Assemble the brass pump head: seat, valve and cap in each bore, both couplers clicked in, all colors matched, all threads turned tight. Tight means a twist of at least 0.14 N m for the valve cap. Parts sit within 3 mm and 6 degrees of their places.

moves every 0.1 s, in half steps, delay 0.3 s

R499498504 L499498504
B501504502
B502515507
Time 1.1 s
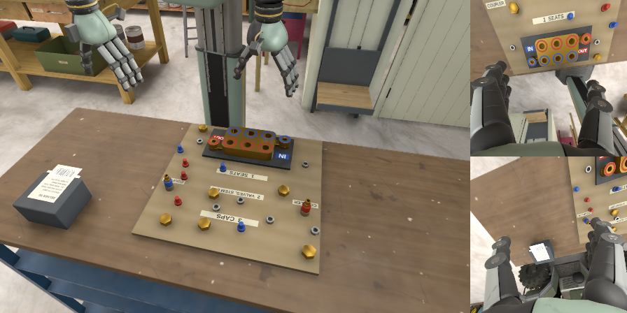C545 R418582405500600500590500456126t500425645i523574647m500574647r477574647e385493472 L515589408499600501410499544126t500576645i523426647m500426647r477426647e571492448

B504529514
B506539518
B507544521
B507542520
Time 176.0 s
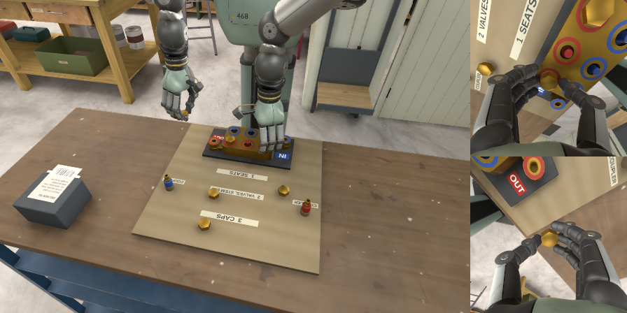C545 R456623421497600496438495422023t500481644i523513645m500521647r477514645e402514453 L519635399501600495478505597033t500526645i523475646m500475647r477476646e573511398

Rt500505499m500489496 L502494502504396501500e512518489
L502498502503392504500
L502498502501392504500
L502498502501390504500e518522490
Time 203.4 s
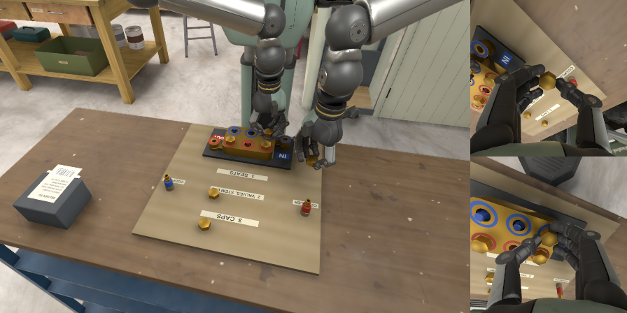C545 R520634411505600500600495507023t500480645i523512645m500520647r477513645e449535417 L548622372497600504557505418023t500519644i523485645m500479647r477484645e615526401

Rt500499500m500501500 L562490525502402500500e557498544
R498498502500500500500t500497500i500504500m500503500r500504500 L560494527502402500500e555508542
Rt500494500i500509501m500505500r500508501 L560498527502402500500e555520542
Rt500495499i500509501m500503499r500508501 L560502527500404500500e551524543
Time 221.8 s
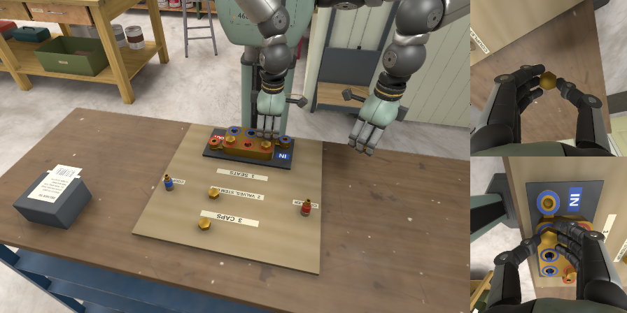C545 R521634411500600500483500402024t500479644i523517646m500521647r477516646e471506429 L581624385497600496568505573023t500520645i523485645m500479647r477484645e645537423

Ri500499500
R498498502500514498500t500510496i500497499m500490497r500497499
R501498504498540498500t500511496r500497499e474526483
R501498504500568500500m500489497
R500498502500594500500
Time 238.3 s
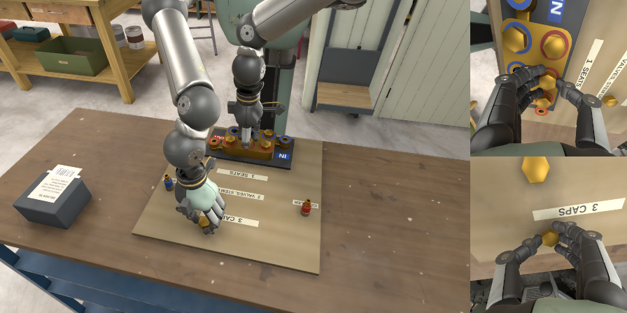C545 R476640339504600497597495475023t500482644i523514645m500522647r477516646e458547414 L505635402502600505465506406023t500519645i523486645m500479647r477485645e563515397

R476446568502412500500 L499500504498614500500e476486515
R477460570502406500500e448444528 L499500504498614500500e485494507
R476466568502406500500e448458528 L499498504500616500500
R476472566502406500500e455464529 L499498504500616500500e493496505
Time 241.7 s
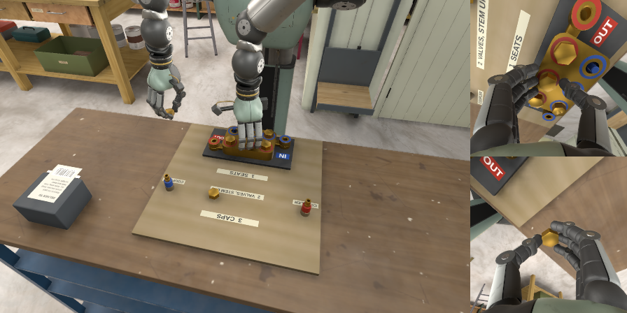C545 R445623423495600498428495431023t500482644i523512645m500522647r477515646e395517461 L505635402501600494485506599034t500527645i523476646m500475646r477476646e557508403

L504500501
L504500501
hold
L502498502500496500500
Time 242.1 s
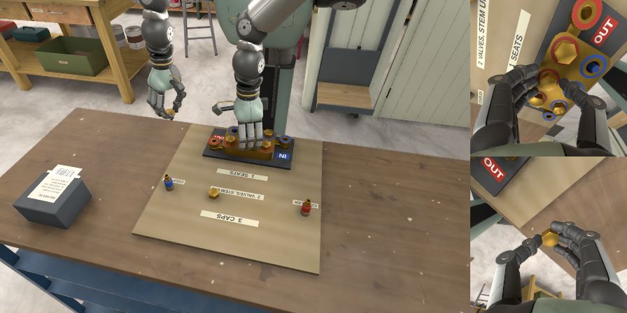C545 R446623423495600498428495431023t500482644i523512645m500522647r477515646e395517460 L506635402501600494485506599034t500527645i523476646m500475646r477476646e557508403

R502498502 L504488501500470502500
L504480499502440502500
L504482499502416502500
L504490499502400502500
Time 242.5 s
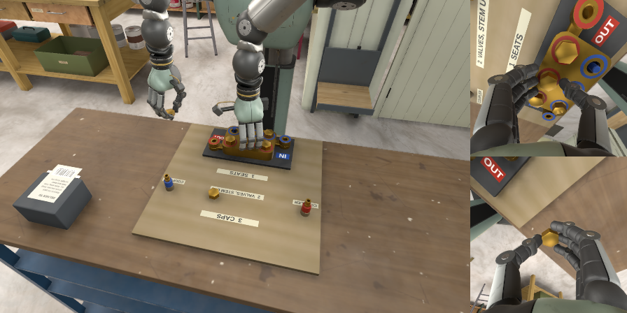C545 R446623423495600498428495431023t500482644i523512645m500522647r477515646e395517460 L506634402501600495476506597034t500527645i523476646m500475646r477476646e558508403

L502496500502392502500
L502498502503392504500
L502500502503390504500e519524484
L504498501503390504500
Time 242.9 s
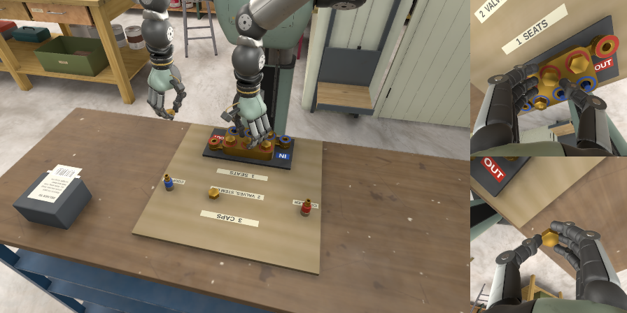C545 R446623423495600498428495431023t500482644i523512645m500522647r477515646e395517460 L506632402503600498418504558034t500527645i523476646m500475646r477476646e562511400

L502498502501390504500
L502500502498392502500
L502500502500392502500e512522489
L502498502500392502500
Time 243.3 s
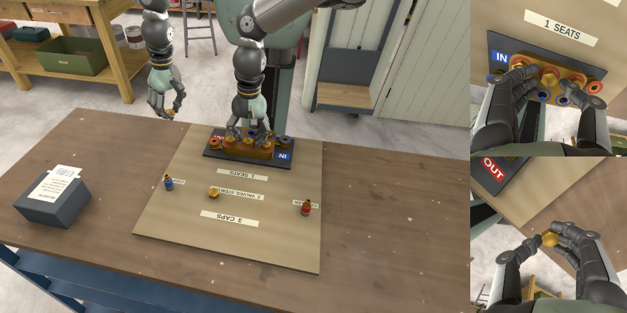C545 R446623423495600498428495431023t500482644i523512645m500522647r477515646e395517460 L506632402501600500402501479034t500527645i523476646m500475646r477476646e568517396

L502498502500392500500
L504498501502390500500
L502500502500390500500e506522491
L502500502500390500500
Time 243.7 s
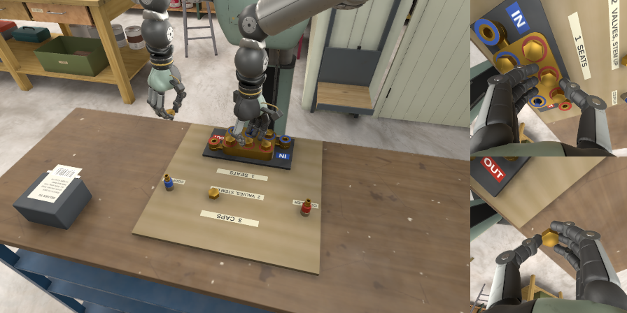C545 R446623423495600498428495431023t500482644i523512645m500522647r477515646e395517460 L506632402500600500448500414034t500527645i523476646m500475646r477476646e570522394

L502498502502392500500
L502498502502390500500e505520493
L502498502500392500500
L502500502500392500500
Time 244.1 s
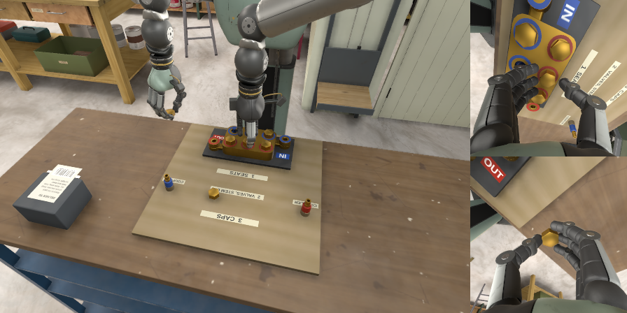C545 R446623423495600498428495431023t500482644i523512645m500522647r477515646e395517460 L506632402500600500528500404034t500527645i523476646m500475646r477476646e572527392

L502510502500402500500
L502522502500420500500t500499500i500501500m500501500r500501500e498528492
L502518502500452500500t500496500i500505500m500504500r500505500e495514497
Le500508498
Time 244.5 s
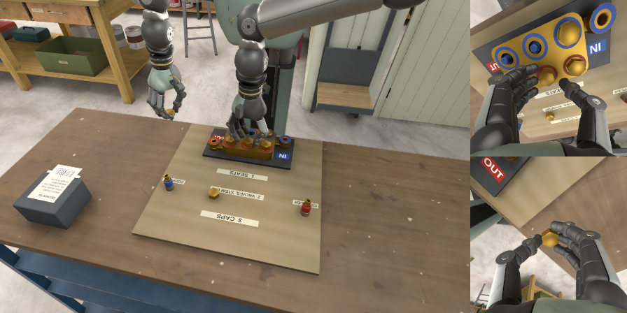C545 R446623423495600498428495431023t500482644i523512645m500522647r477515646e395517460 L506633402500600500588500452034t500527645i523476646m500475646r477476646e573532390

Lt500496500i500505500m500499500r500505500
Rt500505499m500489497r500499500 Lt500496500i500505500m500499500r500505500
Lt500496500
Lt500496500
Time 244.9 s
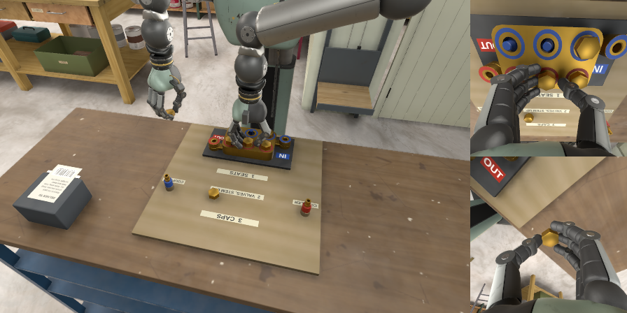C545 R446623423495600498428495431023t500482644i523512645m500522647r477515646e395517460 L506635402500600500596500472029t500523645i523480646m500476647r477480646e573534390

Lm500503500
Lt500495498i500502499m500505499r500502499
Rt500507498 Lt500494498i500503499m500506499r500503499
L502498502500502500500
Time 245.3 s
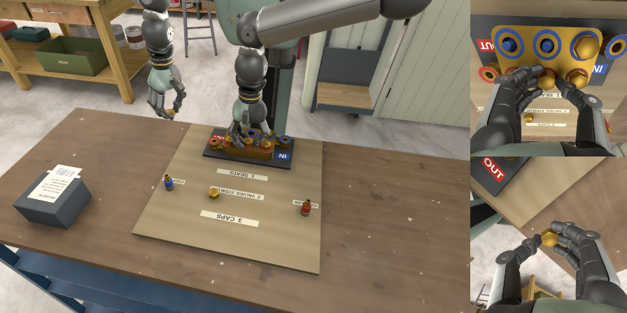C545 R446623423495600498428495431023t500481645i523512645m500521647r477514645e395517460 L506635402500600500596500471026t500519645i523484646m500476647r477484646e573534390

L502498502500522500500t500494498i500503499m500506498r500503499
L504498501500548500500m500507498
L504498501500574500500i500502500r500502500e497482505
L502498502498596500500
L502498502498608500500
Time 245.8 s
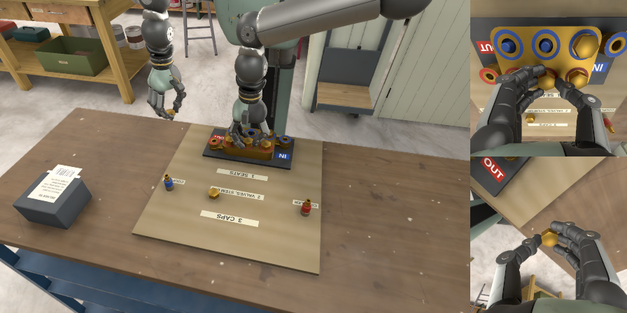C545 R446623423495600498428495431023t500481645i523512645m500521647r477514645e395517460 L506635402500600500592500460023t500517644i523487645m500476647r477487645e573534390

L502498502500610500500i500501500m500508499r500501500e493480505
L502498502500610500500
L503498504498612500500e489476508
L503498504498610500500t500494499m500509498
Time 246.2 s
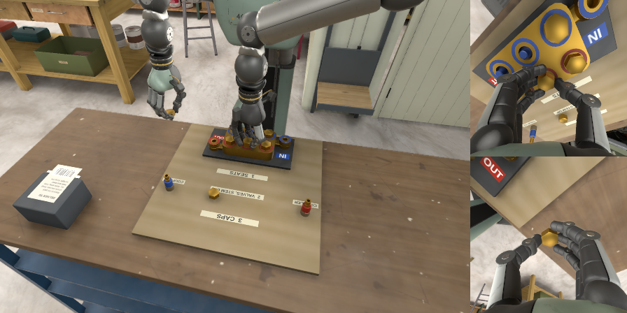C545 R446623423495600498428495431023t500481645i523512645m500521647r477514645e395517460 L506635401500600500543500410023t500517644i523488645m500476647r477488645e571529391

L503498504500608500500
L503498504500608500500e486476511
L505500503498608500500
L505500503498610500500t500494498m500506498
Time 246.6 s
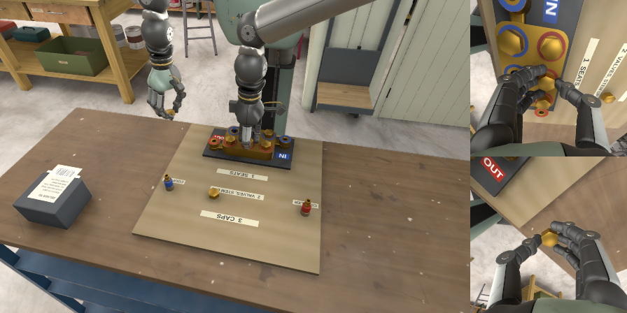C545 R445623423495600498428495431023t500481645i523512645m500521647r477514645e395517460 L506635401500600500463500407023t500518644i523488645m500477647r477488645e569525393

L505500503498610498500t500496498i500499500r500499500
L507500503498608498500t500497499i500499501m500504499e482476514
L507500503500610500500t500497499i500498501r500498501
L505500503500610500500t500494498i500500501m500504499r500500501
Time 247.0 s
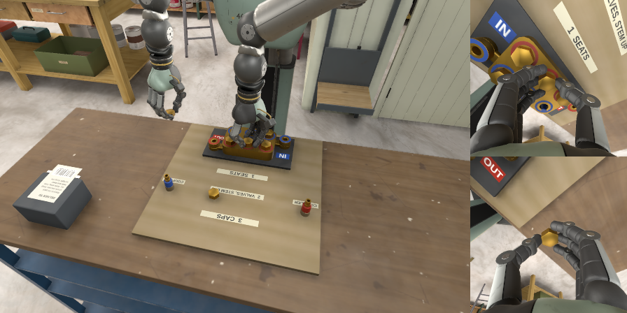C545 R446623423495600498428495431023t500481645i523512645m500521647r477514645e395517460 L505635402500600500407500463023t500518645i523488645m500478647r477488645e567520395

L507500503498608500500t500490497i500502499m500505499r500502500e483476516
L507500503498610500500
L507500503498610498500t500492497i500501499r500501499
L509500502500604498500t500494498
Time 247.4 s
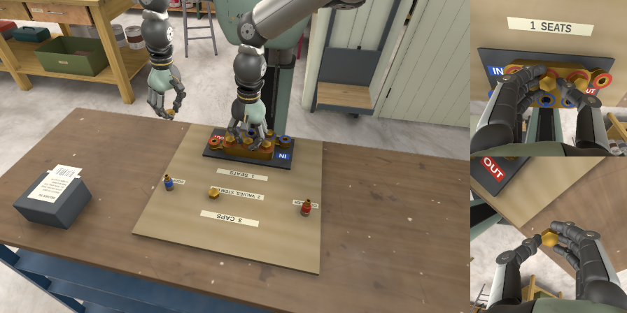C545 R446623423495600498428495431023t500481645i523512645m500521647r477514645e395517460 L505635402500600500410500543024t500520645i523487646m500478647r477487646e564514398

L508500500500594500500t500496498i500499500m500503499r500499500
L508500498500560500500t500498499m500501499
Lt500500501m500499500
L506500497t500501500
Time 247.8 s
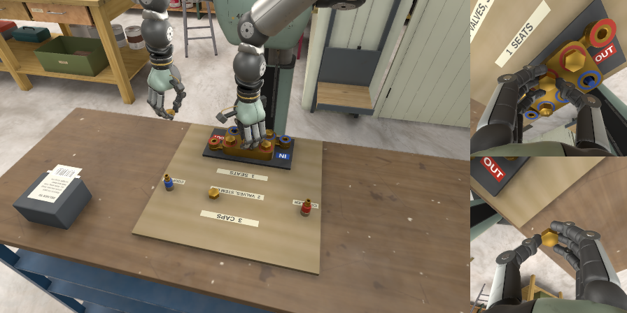C545 R445623423495600498428495431023t500481645i523512645m500521647r477514645e395517460 L505635402500600500467500594024t500519645i523489645m500478647r477489645e560510401

Li500499500m500499500r500499500
Lt500500499i500498500m500498500r500498500
Lt500501499i500497500m500497500r500496500
Lt500505499i500491500m500494500r500491500
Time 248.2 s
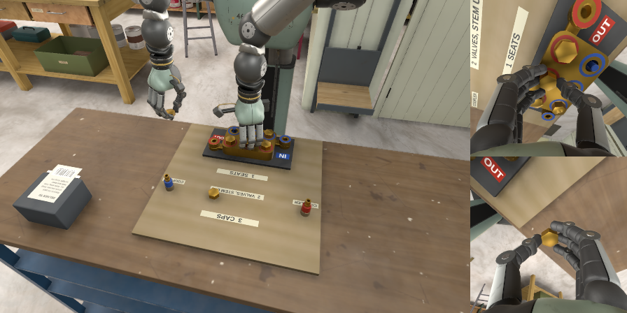C545 R446623423495600498428495431023t500481645i523512645m500521647r477514645e395517460 L506635402500600500484500599027t500522646i523488645m500477647r477488645e560509402

Lt500505499i500490501m500496500r500490501
Lt500505500m500498500r500491501
L502496502500496500500t500501500i500495501
L502488502500468500500m500501500e506496501
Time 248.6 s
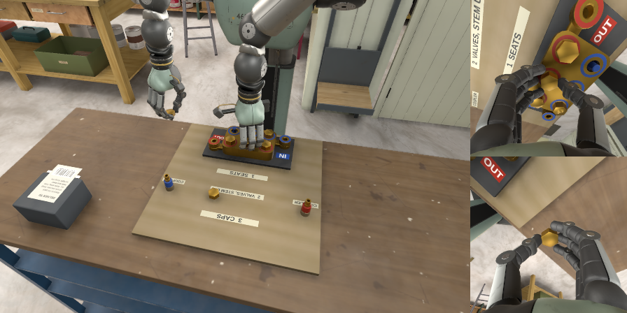C545 R446623423495600498428495431023t500481645i523512645m500521647r477514645e395517460 L506635402500600500483500599034t500525645i523483645m500474647r477483645e560509402

L502480500500438500500m500502499e514498497
L502482502500414500500t500499500i500499500m500503500e518508490
L502490502500398500500e518516486
L502496502500390500500e515522485
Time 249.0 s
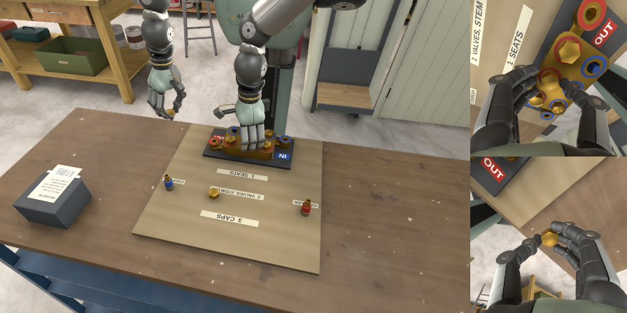C545 R446623423495600498428495431023t500481645i523512645m500521647r477514645e395517460 L506634401501600500467500594037t500527645i523477646m500473647r477476646e562509402

L502498502500390500500
L502498502500390500500
L502498502500390502500e510522488
L502500502500392502500
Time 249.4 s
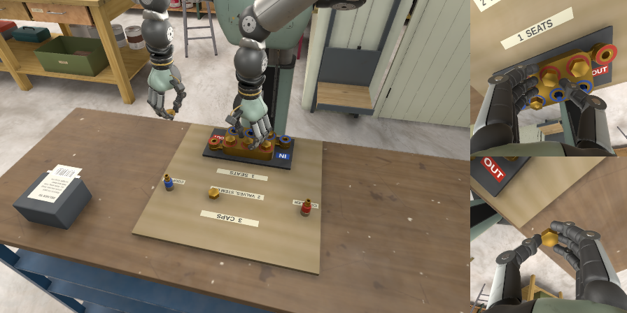C545 R446623423495600498428495431023t500481645i523512645m500521647r477514645e395517460 L506632401501600500411501546034t500526645i523476646m500475647r477476646e565513398

L502500502500390500500
L502500502502390500500
L502498502502390500500e508524488
L502498502500390500500
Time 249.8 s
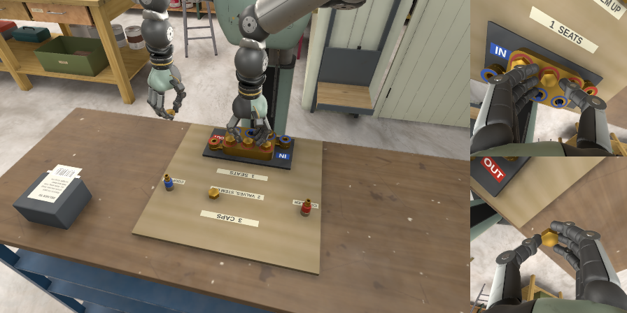C545 R446623423495600498428495431023t500481645i523512645m500521647r477514645e395517460 L506632401500600500406500467033t500526645i523476646m500475647r477476646e568518396

L502498502500392500500
L502498502500390500500e505520493
L502500502500388500500
L502500502500390500500
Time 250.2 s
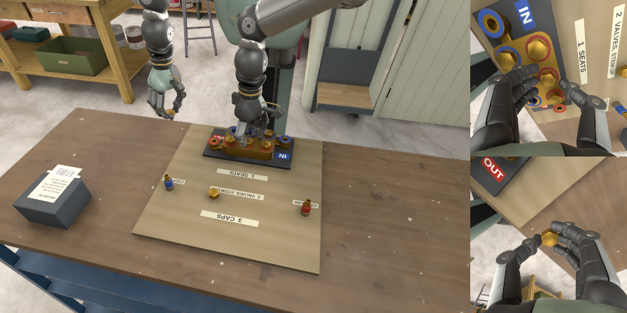C545 R446623423495600498428495431023t500481645i523512645m500521647r477514645e395517460 L506632401500600500460500408033t500526645i523476646m500475647r477476646e571523393

L502498502502390500500
L502498502500390500500e507520493
L502502502500394500500
L502512502500406500500
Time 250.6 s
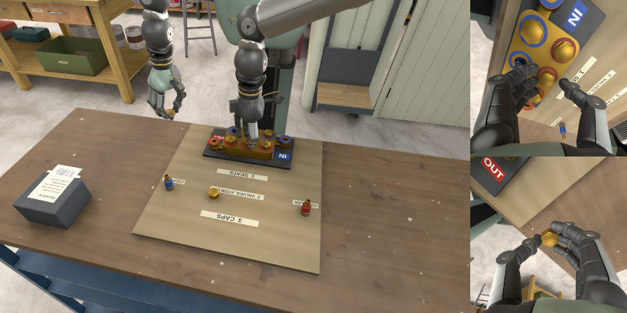C545 R446623423495600498428495431023t500481645i523512645m500521647r477514645e395517460 L506632401501600500541500409033t500526645i523476646m500475647r477476646e572528391

L502520502500422502500t500499500i500501500m500502500r500501500e501526494
L502516502500454502500t500496500i500505500r500505500
L502504502500484500500m500501500
Lt500496500r500505500
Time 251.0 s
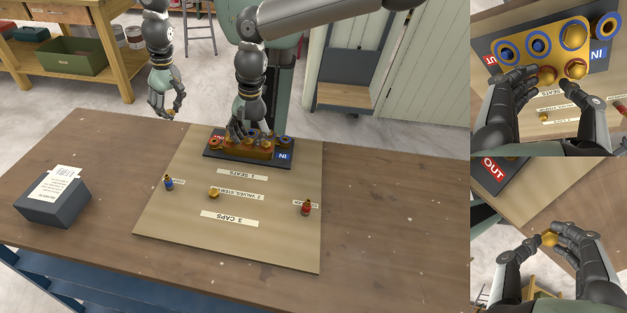C545 R446623423495600498428495431023t500481645i523512645m500521647r477514645e395517460 L506634401501600500592499461034t500526645i523476646m500475647r477476646e573533390

Lt500496500i500504500r500504500
Lt500496500r500503500
Lt500499500i500499500m500502499r500500499
Lt500498499i500500499m500503499r500501499
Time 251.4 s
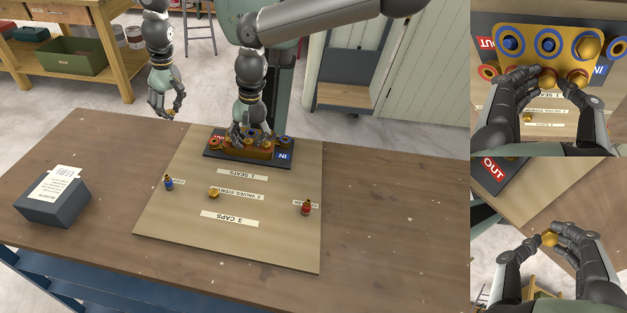C545 R446623423495600498428495431023t500481645i523512645m500521647r477514645e395517460 L506635401500600500597500474029t500523645i523480646m500476647r477481646e573534390

Lt500495498i500502499m500505499r500502499
Lt500494498i500503499m500505499
Lt500494498i500503500m500506499r500503500
Li500503500r500503500
L502498502500504500500m500507499
L502498502500526500500t500495499
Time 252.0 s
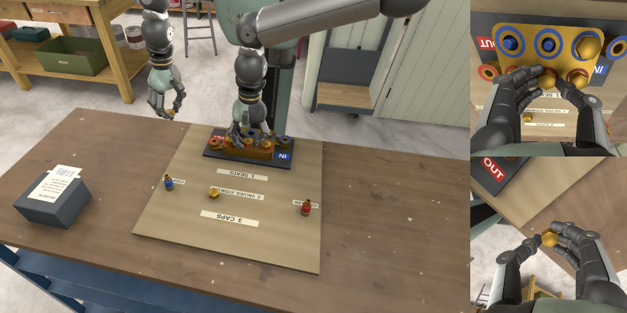C545 R446623423495600498428495431023t500481645i523512645m500521647r477514645e395517460 L506635401500600500596500474024t500518644i523483645m500477647r477484645e573534390

L504498501500554500500i500502500m500508498r500501500
L504500501500586500500t500494499r500501500
L502500502498606500500m500509498r500502500e493478505
L502498502498614500500i500501500m500510498
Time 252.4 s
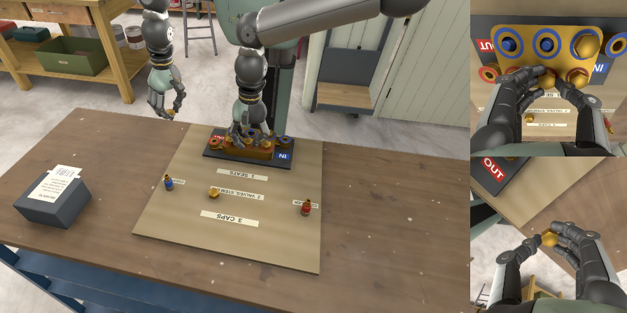C545 R446623423495600498428495431023t500481645i523512645m500521647r477514645e395517460 L506635401500600500592500461023t500518644i523486646m500477647r477486645e573533390

L502498502500618500500
L504500501500618500500t500494498i500502499m500511497e491478508
L504500501498618500500t500495498i500501500m500509498r500501500
L505500503498618500500t500496499
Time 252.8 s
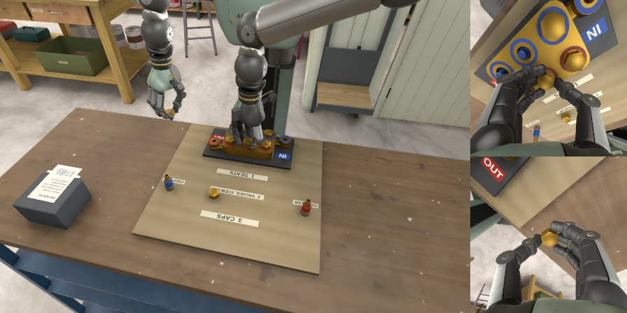C545 R445623423495600498428495431023t500481645i523512645m500521647r477514645e395517460 L506635401500600500537500407023t500517644i523487646m500476647r477488645e571529391

L505500503498618498500i500499500m500508498r500499500e484474511
L506500501498616498500t500497499i500499500
L504500501498616500500t500497499i500498500m500507498
L505500503500616500500t500497499i500498501r500499501e486474513
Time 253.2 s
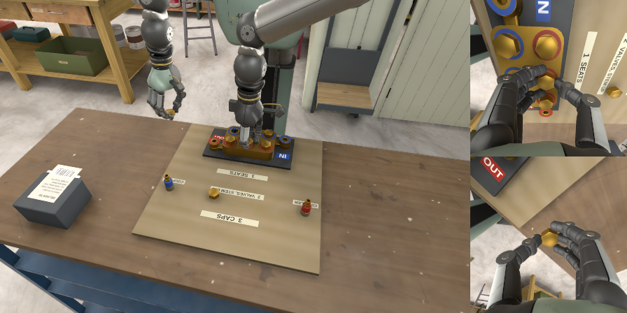C545 R445623423495600498428495431023t500481645i523512645m500521647r477514645e395517460 L505635401500600500452500412023t500518645i523488645m500477647r477489645e568523393

L505500503500618500500t500495498i500500501m500507498
L505500503498618500500t500492497i500502500m500508498r500501500
L505500503498618500500t500491497r500502499e483474516
L505500503498618500500
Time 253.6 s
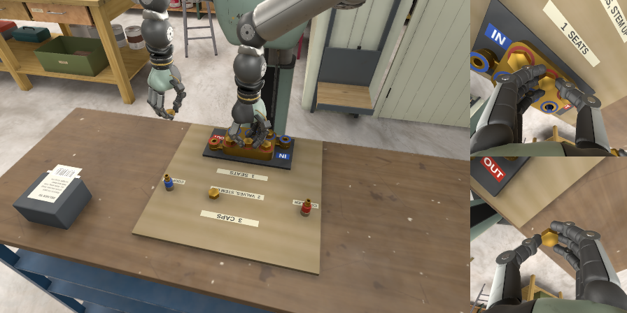C545 R446623423495600498428495431023t500481645i523512645m500521647r477514645e395517460 L505635401500600500402500481024t500519645i523486646m500478647r477487646e565517396

L507500503498618500500t500492498m500507499
L506500501500612500500m500506499
L506500501500598498500t500495498i500499500m500505499e496498501
L508500498498560500500t500498499i500499500m500501499
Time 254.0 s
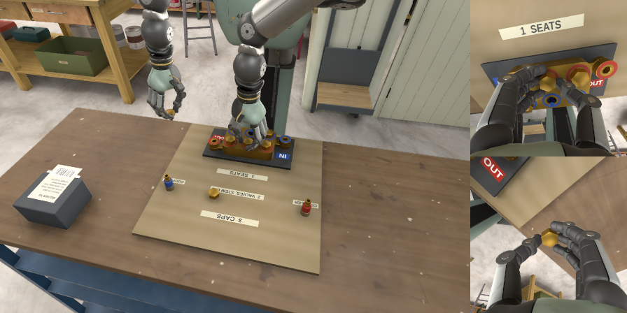C545 R445623423495600498428495431023t500481645i523512645m500521647r477514645e395517460 L505635402500600500423500563023t500519645i523488646m500478647r477489645e562512400

L507500497t500500499m500500499r500499500
L507500497500502500500m500499500
L506500499t500499499i500499500m500498500r500498500
Lt500499499i500498500m500497500r500498500
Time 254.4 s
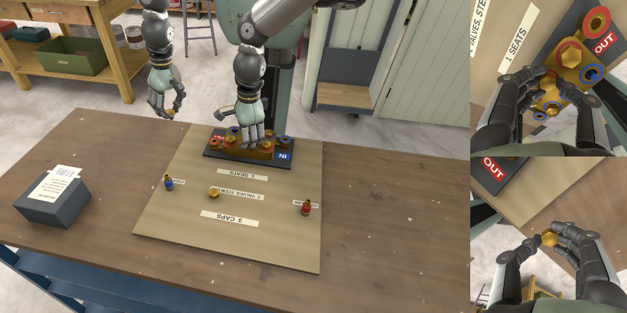C545 R446623423495600498428495431023t500481645i523512645m500521647r477514645e395517460 L506635402500600500470500595025t500521645i523488646m500479647r477489645e562511400

Lt500501500i500496500m500496500r500496500
Lt500504500i500491501m500494500r500491501
Lt500505500i500490501m500496500r500490501
Lm500499500r500492501
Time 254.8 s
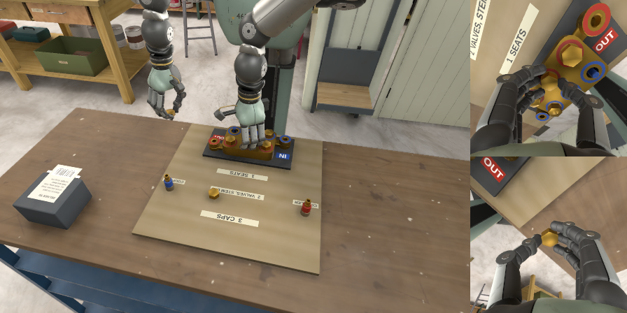C545 R446623423495600498428495431023t500481645i523512645m500521647r477514645e395517460 L506635402500600500470500595029t500523645i523486646m500477647r477487645e562511400

Lt500502500m500501500r500495501
L502496502500498500500t500499500r500496501
L505488503500490500500i500499500
L505480503500474500500m500501500r500497500
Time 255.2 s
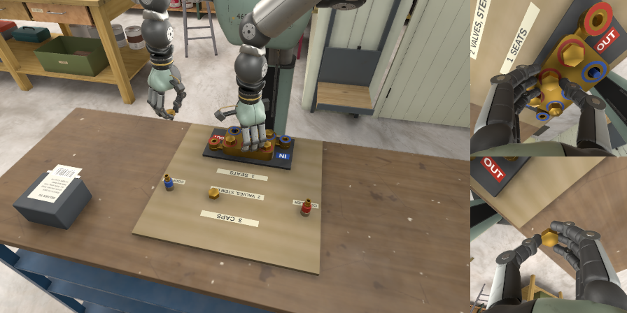C545 R446623423495600498428495431023t500481645i523512645m500521647r477514645e395517460 L506635401500600500469500595037t500528645i523477647m500473647r477478646e562511400

L505482503500438500500m500502500r500497500
L506490501500404500500
L504496501502390500500
L502500502502390500500r500499500
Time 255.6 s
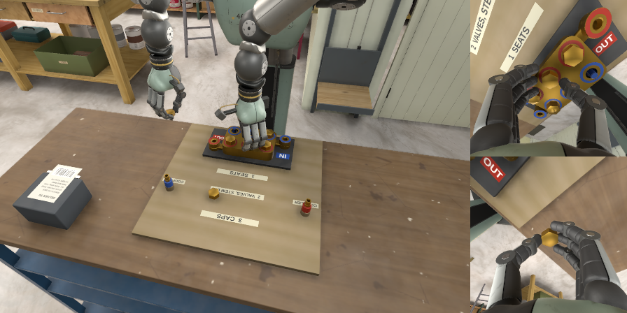C545 R445623423495600498428495431023t500481645i523512645m500521647r477514645e395517460 L506633401500600500456500590035t500527645i523476647m500474647r477475647e564511400

L500500502500390500500r500501500e510522488
L500498502500390500500r500502500
L502498502500388500500
L502498502500388500500e510522488
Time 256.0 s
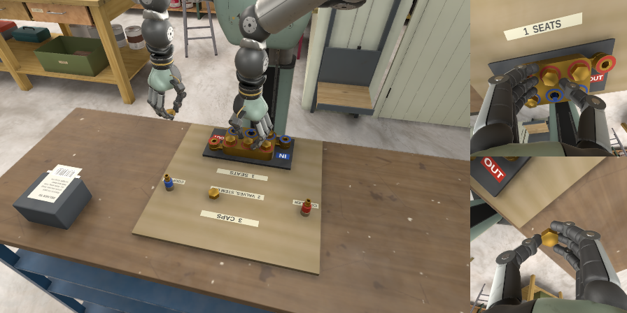C545 R446623423495600498428495431023t500481645i523512645m500521647r477514645e395517460 L507632402500600500405500530033t500526645i523476647m500475647r477474647e567516396

L502500502500388500500
L502500500500388500500
L502500502500388500500e508522490
L502498502500388500500
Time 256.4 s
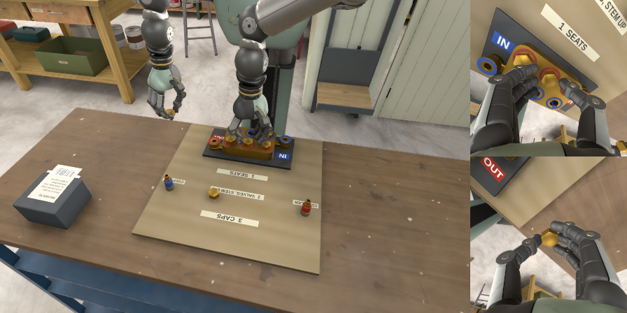C545 R446623423495600498428495431023t500481645i523512645m500521647r477514645e395517460 L506632402500600500414500449033t500526645i523476647m500476647r477475647e570521394

L502498502500390500500
L502498502500390502500e509522492
L502498502500388502500
L502500502502390500500
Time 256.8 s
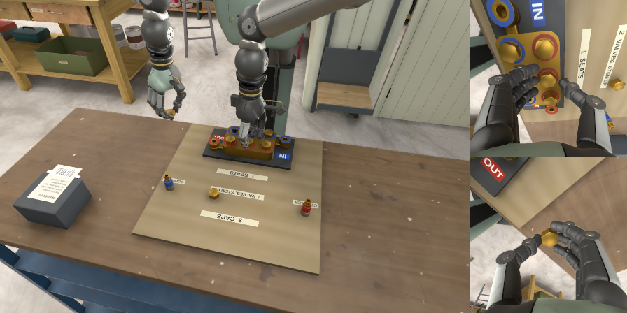C545 R446623423495600498428495431023t500481645i523512645m500521647r477514645e395517460 L506632401500600500481500402033t500526645i523476647m500476647r477476647e572526392

L502500502502388500500e503522493
L502498502500388500500
L502498502500388500500e496494503
L503502504500396500500
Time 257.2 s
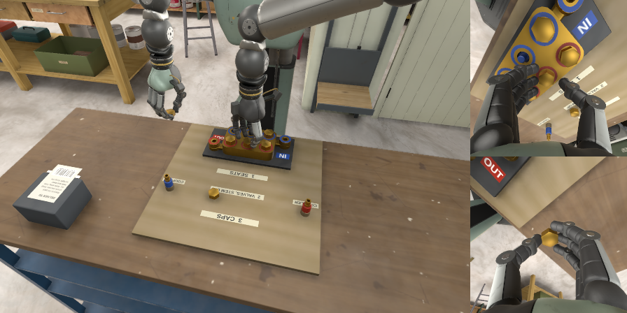C545 R446623423495600498428495431023t500481645i523512645m500521647r477514645e395517460 L506632401500600500559500419033t500526645i523476647m500476647r477476647e573531390

L503512504500430500500
L502522502500462500500t500497500i500502500m500502500r500502500
L502514500500486500500t500494500i500505500m500501500r500505500
Lr500505500
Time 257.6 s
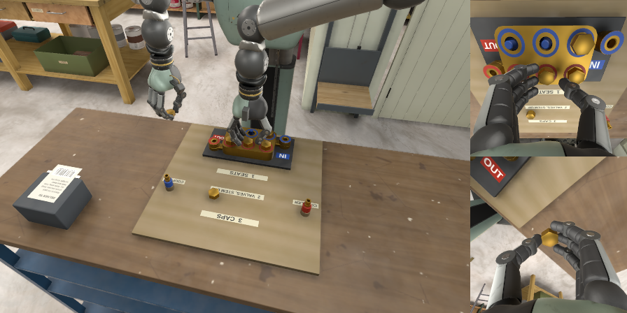C545 R446623423495600498428495431023t500481645i523512645m500521647r477514645e395517460 L506633402501600500599499484033t500526645i523476647m500476647r477476647e573532390

Lt500495500i500505500r500505500
Lt500499500i500500499m500502500r500501500
Lt500497498i500501499m500503499r500501499
Lt500494498i500502499m500505499r500502499
